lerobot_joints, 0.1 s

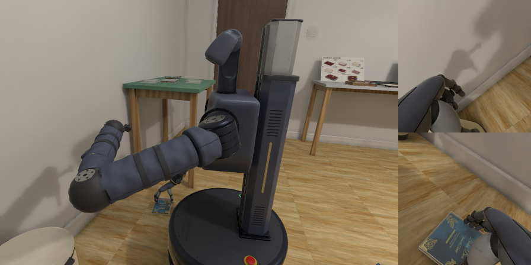R joints 20 41 -82 43 29 20 52, 389 -346 48, -2 25 -97, 98 22 4, 88, tips 15 -5 125, 21 99 126, 4 98 125, -12 99 121, -28 99 105. L joints 72 35 -77 112 44 -80 63, 540 69 516, 0 0 -100, -98 21 0, 44, tips 15 -6 125, 15 -87 125, 6 -44 74, -10 -40 66, -21 -39 60. Torso joints 257. Base. Camera 81 753 956, 8 -94 -34, -99 -10 4
{"right_j1.pos": 20.1, "right_j2.pos": 40.6, "right_j3.pos": -82.4, "right_j4.pos": 43.4, "right_j5.pos": 29.0, "right_j6.pos": 20.5, "right_j7.pos": 51.6, "right_grip.pos": 92, "right_thumb_x.pos": 15.1, "right_thumb_y.pos": -4.7, "right_thumb_z.pos": 124.8, "right_index_x.pos": 21.1, "right_index_y.pos": 98.8, "right_index_z.pos": 125.6, "right_middle_x.pos": 4.3, "right_middle_y.pos": 98.0, "right_middle_z.pos": 125.2, "right_ring_x.pos": -12.3, "right_ring_y.pos": 99.0, "right_ring_z.pos": 121.4, "right_little_x.pos": -27.8, "right_little_y.pos": 98.6, "right_little_z.pos": 105.4, "left_j1.pos": 72.2, "left_j2.pos": 34.8, "left_j3.pos": -77.5, "left_j4.pos": 111.9, "left_j5.pos": 44.2, "left_j6.pos": -80.1, "left_j7.pos": 63.3, "left_grip.pos": 46, "left_thumb_x.pos": 15.3, "left_thumb_y.pos": -6.2, "left_thumb_z.pos": 124.6, "left_index_x.pos": 14.7, "left_index_y.pos": -86.9, "left_index_z.pos": 125.0, "left_middle_x.pos": 6.4, "left_middle_y.pos": -43.8, "left_middle_z.pos": 74.2, "left_ring_x.pos": -9.7, "left_ring_y.pos": -39.9, "left_ring_z.pos": 66.1, "left_little_x.pos": -21.2, "left_little_y.pos": -38.8, "left_little_z.pos": 59.7, "t1.pos": 257.2, "forward.pos": 0.0, "left.pos": 0.0, "turn_left.pos": 0.0}

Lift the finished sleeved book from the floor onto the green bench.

{"right_j1.pos": 19.7, "right_j2.pos": 41.8, "right_j3.pos": -81.6, "right_j4.pos": 45.5, "right_j5.pos": 29.1, "right_j6.pos": 19.4, "right_j7.pos": 51.0, "right_grip.pos": 92, "right_thumb_x.pos": 15.1, "right_thumb_y.pos": -4.7, "right_thumb_z.pos": 124.8, "right_index_x.pos": 21.1, "right_index_y.pos": 98.7, "right_index_z.pos": 125.6, "right_middle_x.pos": 4.4, "right_middle_y.pos": 98.1, "right_middle_z.pos": 125.2, "right_ring_x.pos": -12.2, "right_ring_y.pos": 99.2, "right_ring_z.pos": 121.4, "right_little_x.pos": -27.7, "right_little_y.pos": 98.8, "right_little_z.pos": 105.5, "left_j1.pos": 72.6, "left_j2.pos": 34.7, "left_j3.pos": -77.1, "left_j4.pos": 112.0, "left_j5.pos": 44.7, "left_j6.pos": -80.6, "left_j7.pos": 63.2, "left_grip.pos": 46, "left_thumb_x.pos": 15.6, "left_thumb_y.pos": -7.1, "left_thumb_z.pos": 124.3, "left_index_x.pos": 14.7, "left_index_y.pos": -87.0, "left_index_z.pos": 125.0, "left_middle_x.pos": 6.4, "left_middle_y.pos": -43.8, "left_middle_z.pos": 74.3, "left_ring_x.pos": -9.7, "left_ring_y.pos": -39.8, "left_ring_z.pos": 66.0, "left_little_x.pos": -20.6, "left_little_y.pos": -38.9, "left_little_z.pos": 59.7, "t1.pos": 250.7, "forward.pos": 0.0, "left.pos": 0.0, "turn_left.pos": 0.0}
